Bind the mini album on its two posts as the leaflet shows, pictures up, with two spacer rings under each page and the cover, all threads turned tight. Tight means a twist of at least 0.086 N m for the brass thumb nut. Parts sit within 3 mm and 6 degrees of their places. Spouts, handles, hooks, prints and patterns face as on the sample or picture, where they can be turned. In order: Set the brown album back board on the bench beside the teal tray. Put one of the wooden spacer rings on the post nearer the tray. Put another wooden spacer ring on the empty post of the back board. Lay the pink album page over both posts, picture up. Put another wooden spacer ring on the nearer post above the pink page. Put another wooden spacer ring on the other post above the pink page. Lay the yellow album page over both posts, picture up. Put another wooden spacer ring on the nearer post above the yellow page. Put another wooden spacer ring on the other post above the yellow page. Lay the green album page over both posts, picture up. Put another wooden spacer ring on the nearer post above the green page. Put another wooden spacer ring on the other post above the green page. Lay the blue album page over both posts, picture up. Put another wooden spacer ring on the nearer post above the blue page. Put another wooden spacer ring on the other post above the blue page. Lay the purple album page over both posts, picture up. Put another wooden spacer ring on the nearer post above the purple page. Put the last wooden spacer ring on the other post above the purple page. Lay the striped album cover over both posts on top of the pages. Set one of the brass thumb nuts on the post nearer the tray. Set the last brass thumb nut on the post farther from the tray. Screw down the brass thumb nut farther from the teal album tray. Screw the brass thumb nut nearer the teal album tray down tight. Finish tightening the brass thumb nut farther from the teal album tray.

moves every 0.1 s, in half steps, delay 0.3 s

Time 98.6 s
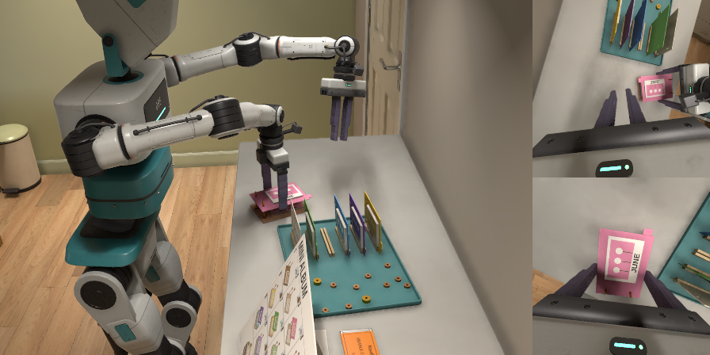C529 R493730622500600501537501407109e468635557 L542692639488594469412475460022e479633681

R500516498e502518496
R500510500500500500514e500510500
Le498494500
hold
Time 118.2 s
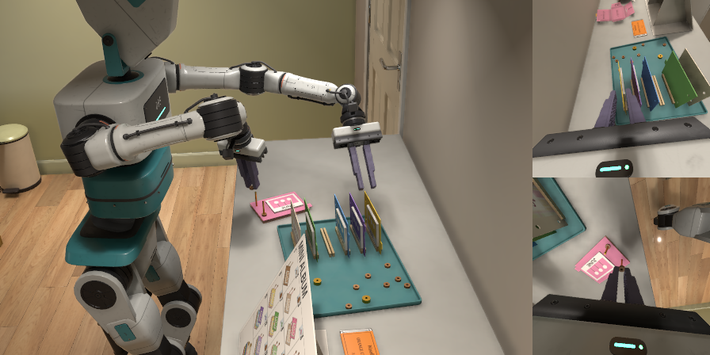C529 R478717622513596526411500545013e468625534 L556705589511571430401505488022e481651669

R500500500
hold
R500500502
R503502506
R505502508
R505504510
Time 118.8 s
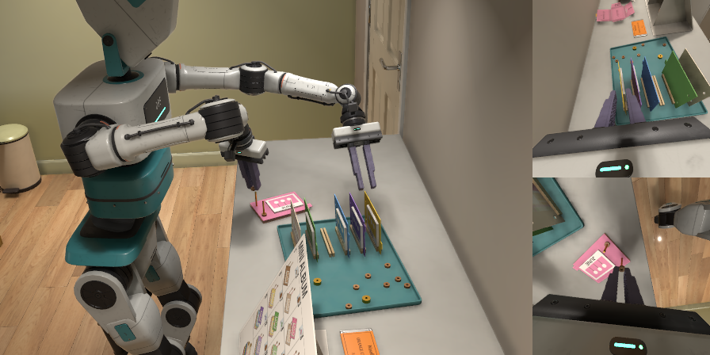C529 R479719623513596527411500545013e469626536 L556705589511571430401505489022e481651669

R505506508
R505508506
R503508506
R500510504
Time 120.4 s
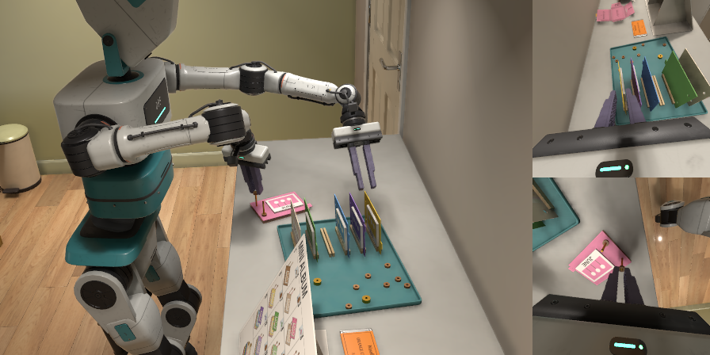C529 R480724626513596527411500545013e469630539 L556705589511571430401505488022e481651669

R502532500 L502538500
R500534500 L500542500500500502500
R500530500 L502536500
R500522500 L500528500
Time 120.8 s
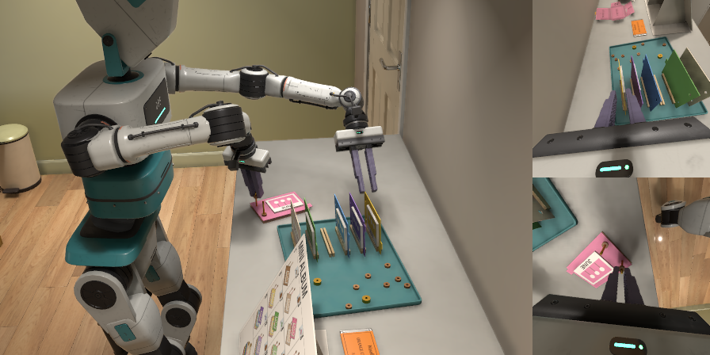C529 R480728626513596526411500545013e470631540 L557709589509571430401501489022e482653665

R500514500 L500520500
R500508500 L500510500
hold
hold
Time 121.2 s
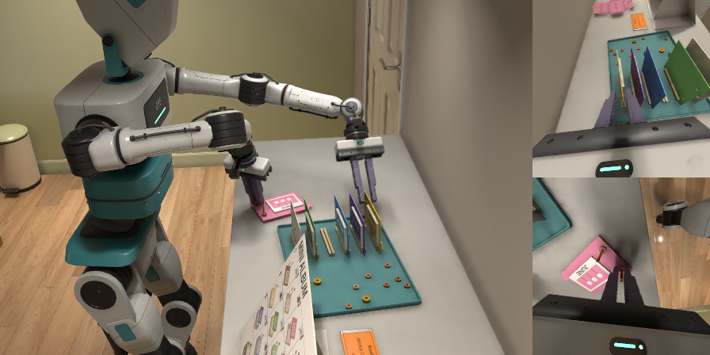C529 R480734626513596527411500545013e470635541 L557716590508571430401500489022e481657661

R500500500500500500511 L500500500500498500478
hold
hold
hold
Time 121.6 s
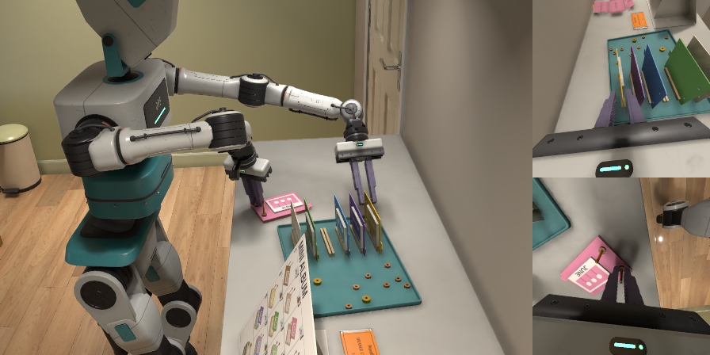C529 R480735626513596527411500545013e470636541 L557717589508571430401500488022e481657660

hold
hold
R500498500 L500498502
R500484500 L500484500
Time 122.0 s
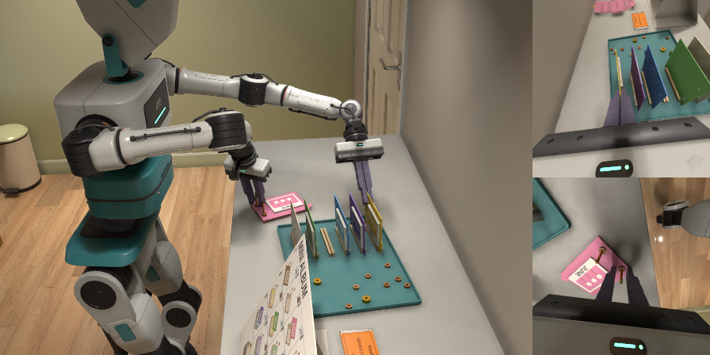C529 R480735626513596527411500545024e470636541 L557717589509571430401500488001e481658661

R500466500 L500466500
R498448500 L500442500
R498436498500498498540 L500422500
R497438492500496498540 L500408500
R492448483500494498540 L500406500
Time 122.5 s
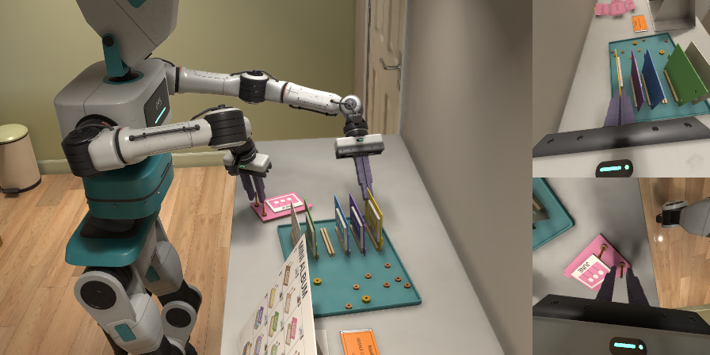C529 R480730626513595527411500545024e470633540 L557712590509571430401500488001e481656663

R486448459497488492540 L500418500
R481444436497480488540 L496434498498500502500
R483444421496472486540e473448420 L485452494495496507500
R489448415494468485533 L475468489491490513500
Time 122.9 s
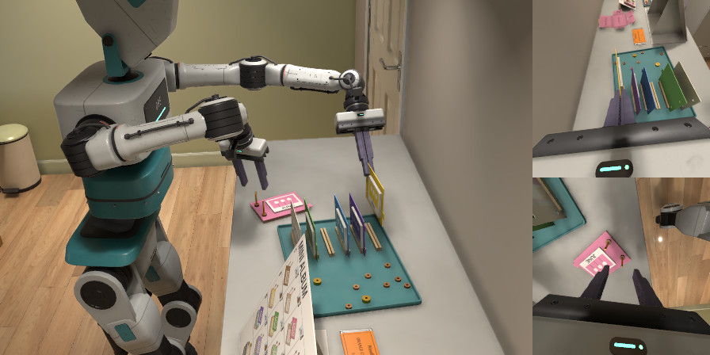C529 R479717623514595527409502541066e469626536 L557692589509571430401500488001e482646666

R495452414492468483500 L466478488488486519500
R501454415492468481500 L458484484484482524500
R509456419492468481500 L454490481483482526500e488506554
R516458422492468483500 L452494481483482526500
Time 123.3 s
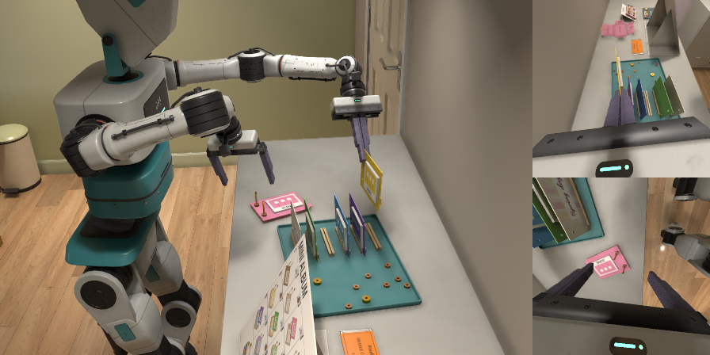C529 R476704606520594528403514521128e463615519 L553683588508568427402493483001e482642670

R522460425490470483500e446490425 L452496483483484528500
R528462429490470483500e446494433 L450498483483484528500
R535466432490470483500 L452500483483486530500
R541468435490470481500 L452502481483486530500
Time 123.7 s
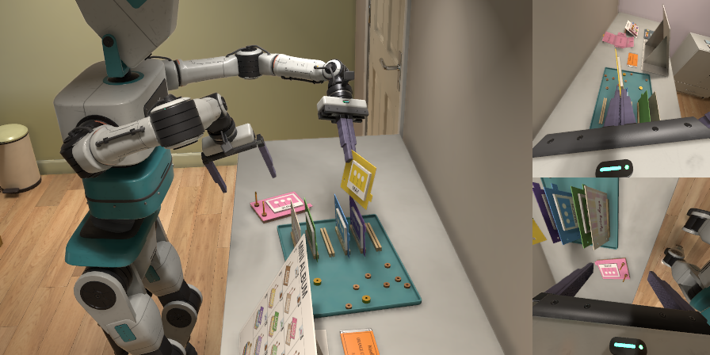C529 R478695588527592529404529496128e452611499 L543681584506560420409471471001e479643681

R550470438488470481500 L454502481483486530500
R558470441488470481500 L452504483485488530500
R566474444488470481500 L452506483485488530500
R573480450486472481500e486508485 L452510483485488530500
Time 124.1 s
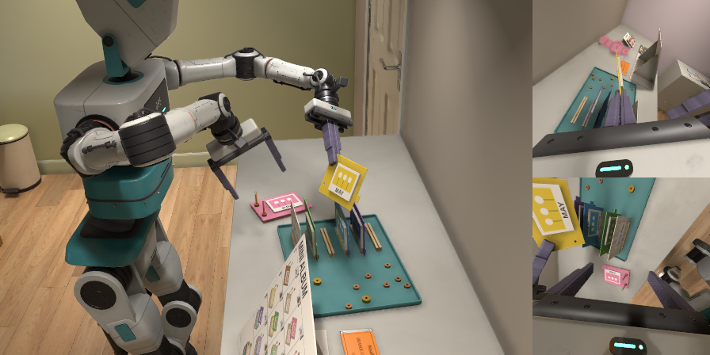C529 R486687573533590529413541473128e440612485 L532681580503551414422448466001e476647689

R574490462488476483500e500506498 L454512483485490532500
R568500475490480485500 L456514485485492532500
R549510489493486491500 L460518484487492528500
R528514499 L466520488490494521500
